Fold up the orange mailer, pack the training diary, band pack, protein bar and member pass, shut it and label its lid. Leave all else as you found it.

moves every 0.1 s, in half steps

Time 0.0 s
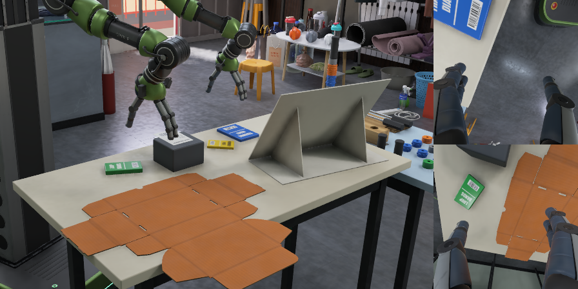C522 R459644630500600500587500450126t500425646i512574647m488574647e399558653 L514661773500600500413500550126t500575645i512426647m488426647e453564771

R496498500t500501500i500499500m500499500 L496496500t500499500i500501500m500501500
R516502491495500489500t500509500i500491500m500491500 L493494490497516499500t500491500i500509500m500509500
R547510477488502473500t500512500i500488500m500488500 L491488471493542499500t500488500i500512500m500512500
R552512479483506462500t500511499i500489499m500489499 L487484457490558498500t500489500i500511500m500511500
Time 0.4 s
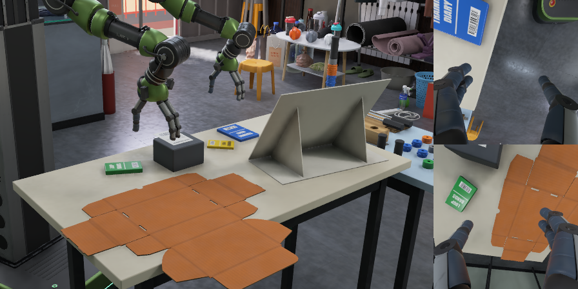C522 R464645627508600496586491450111t500435646i512563647m488563647e399558653 L514661770500600497421501561112t500565646i512436647m488436647e451566770

R529506496482510460500t500510499i500490499m500490499 L487482451492556497500t500489500i500511500m500511500
R497500517485512463500t500511500i500489500m500489500 L486482454492546497500t500489500i500511500m500511500
R479494527486512465500t500512500i500488500m500488500 L486482456494540496500t500489500i500511500m500511500
R470490545486516465500t500512500i500488500m500488500 L486480449491542495500t500494500i500503500m500503500
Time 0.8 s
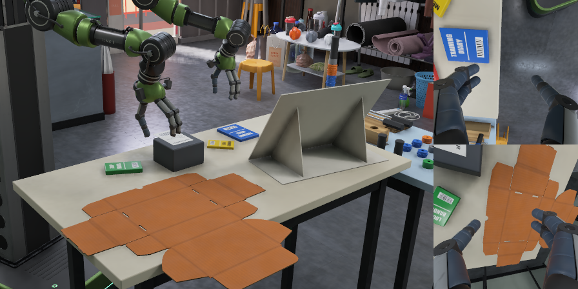C522 R465645629529595486578468446084t500449645i512550647m488550647e386571660 L512658762500600493441506581086t500552646i512449647m488449647e442572768

R453482576488524468500t500512500i500488500m500488500 L483476429490556493500t500495500i500504500m500504500
R438476610489530472500t500512500i500488500m500488500 L480472408488568492500t500499500i500501500m500501500
R427470630490534478500t500512500i500488500m500488500 L476466394489576490500t500497500i500504500m500504500
R422468637492536482500t500502500i500499500m500499500 L476464388488580488500t500495500i500504500m500504500
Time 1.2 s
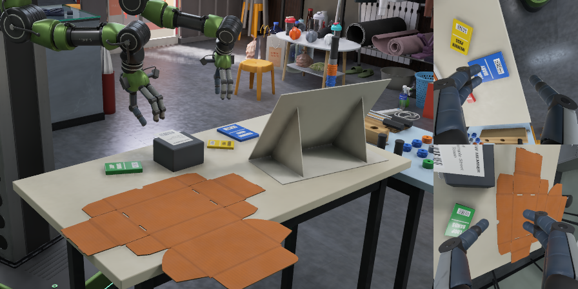C522 R456641647540588473562453437055t500463646i512536647m488536647e364583673 L509653747501599486477514596080t500549646i512452647m488452647e433577764

R423468636493536485500t500509498i500493499m500493499 L475464386486580484500t500484499i500512500m500512500
R423468636494534487500t500505500i500495500m500495500 L476464384486580484500t500499500i500501500m500501500
R426468637495534489500 L476464384485578482500i500499500m500499500
R432470630497538499500t500506500i500496500m500496500 L476462384486578480500t500507500
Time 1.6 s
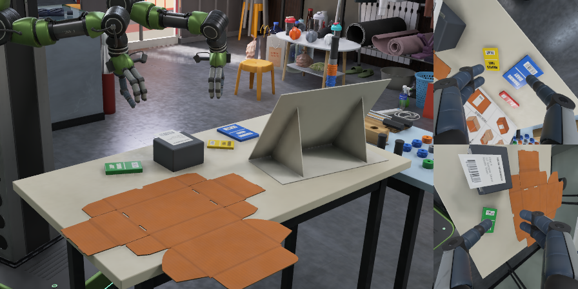C522 R443635670539583461543446428046t500468645i512531646m488531646e344587680 L506647726502598478526521594073t500545646i512455647m488455647e424580761

R443472612502542519500t500500501i500499500m500499500 L477464385486578480500
R459478584505538531500t500499500 L477464387486578478500
R478486548503524527500 L478466389487578475500
R492494521502512514500 L478468394486578474500
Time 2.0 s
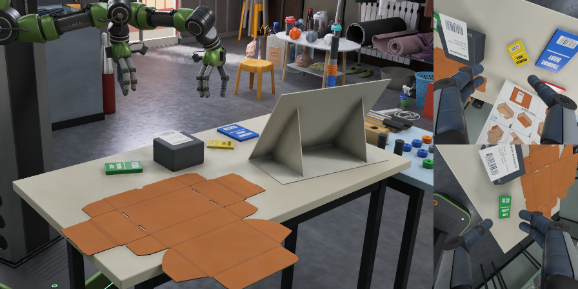C522 R436632682521588457535452420044t500469645i512530646m488530646e345586682 L503642709502596471563521575075t500547646i512455647m488455647e418582759

L478468398486576474500
L477470410487576471500
L480472423486574469500
L486480445487564471500
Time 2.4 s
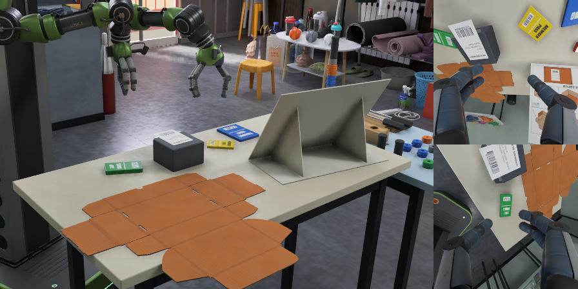C522 R436632683518588457535453419045t500468645i512530646m488530646e346586682 L500637692503593464592512537075t500547646i512455647m488455647e414583760

L492488468492542482500
hold
hold
L498498501497500499500
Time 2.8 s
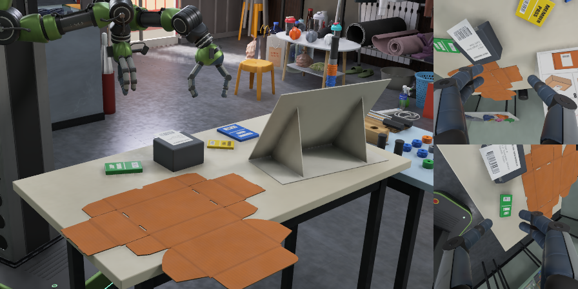C522 R436632683518588457535453419045t500468645i512530646m488530646e346586682 L499636688503592460598505519075t500547646i512455647m488455647e412583761

hold
hold
hold
L498500501
R496500502 L496500502
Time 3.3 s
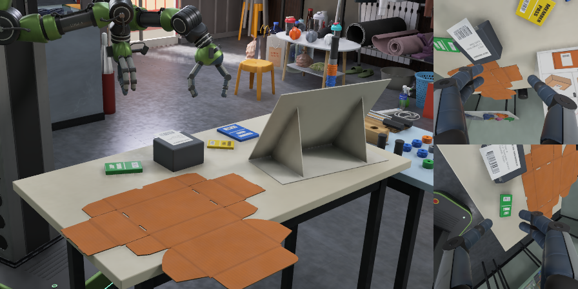C522 R436632683519588457535453419045t500468645i512530646m488530646e346586682 L499635688503591459598505519075t500547646i512455647m488455647e412584761

hold
hold
hold
B502500498
B508498491
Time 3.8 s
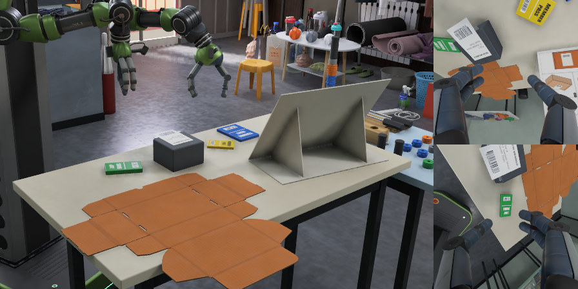C522 R435632683518588456534453419045t500468645i512530646m488530646e346586682 L499635688503591459598505519075t500547646i512455647m488455647e412584761

B518494481
R500500496 B529490469
B539487459
B547484451
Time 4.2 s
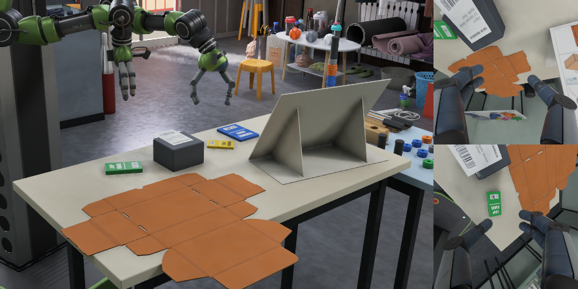C522 R438632665514588455526452416045t500468645i512530646m488530646e349586674 L502635664499591459599505509075t500547646i512455647m488455647e421584747

B551482446
B553481444
B551482444
B548483447
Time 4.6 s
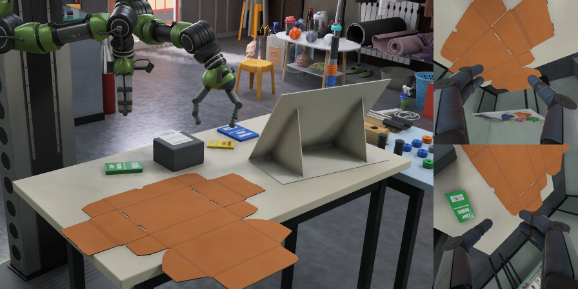C522 R440633632506588454513453413045t500468645i512530646m488530646e353586656 L503636621492591460600505493075t500547646i512455647m488455647e436584718

B543485453
B536488462
B526492473
B514496484
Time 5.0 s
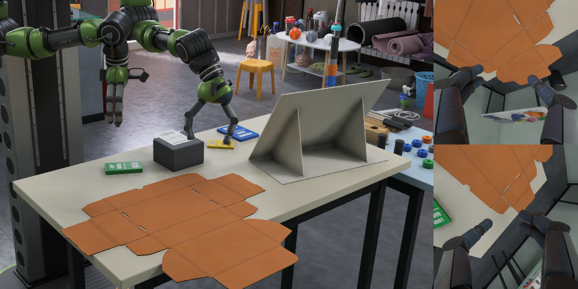C522 R438633612502588453504453412045t500468645i512530646m488530646e354586644 L499636594489591461598505483075t500547646i512455647m488455647e443584696

hold
hold
hold
hold
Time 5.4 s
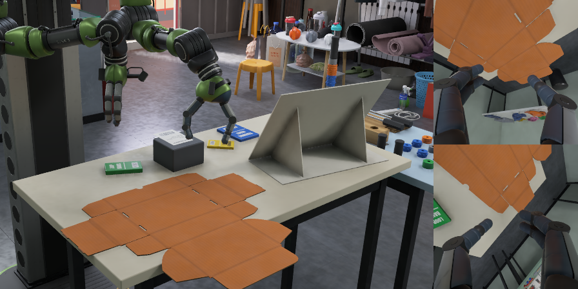C522 R437632613502588453503453412045t500468645i512530646m488530646e354586643 L498635595488591461598505483075t500547646i512455647m488455647e443584694

hold
hold
hold
hold
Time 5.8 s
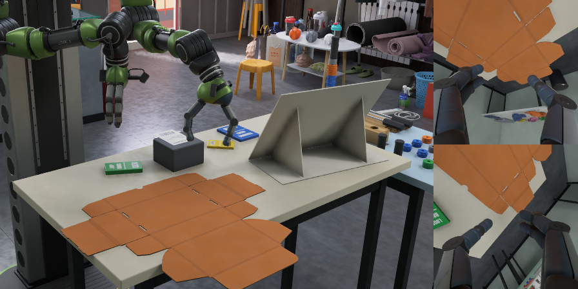C522 R438632612502588453503453412045t500468645i512530646m488530646e354586643 L499636594488591461598505483075t500547646i512455647m488455647e444584694

hold
hold
R498506501e504506498 L498504501e503506497
R499520498e504520498 L500520500e503518497
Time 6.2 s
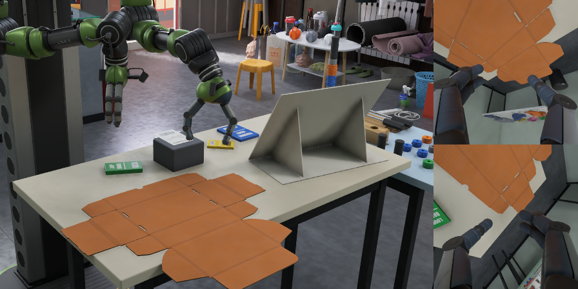C522 R438633613502588453503453412045t500468645i512530646m488530646e354587643 L499636595488591461598505483075t500547646i512455647m488455647e444584694

R499536498e504536498 L499536498e503536497
R500550500e502548499 L500552500e502548499
R499564503e500554500 L498562501e501552497
R499562503e500554500 L499560503e502552499
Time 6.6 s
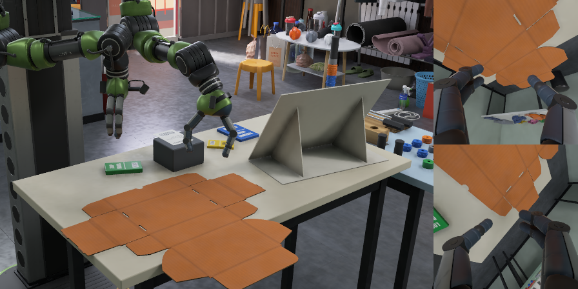C522 R438642612502588453503453412045t500468645i512530646m488530646e354594643 L499645594488591461598505483075t500547646i512455647m488455647e444591694

R497556503e500552500 L497554503e502552499
R498550501e502552499 L498550501e501552497
R498552501e502552499 L498552501e501552497
R498550501e502552499 L498550501e501552497
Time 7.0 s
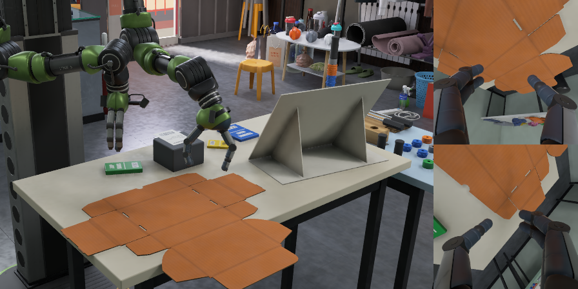C522 R438651612502588453503453412045t500468645i512530646m488530646e354603643 L499655594488591461598505483075t500547646i512455647m488455647e444600694

R498550501e502552499 L498550501e502552499
R498548501e502552499 L498548501e502552499
R498550501e502552499 L498550501e501552497
R498544501e502552499 L498544501e501552497
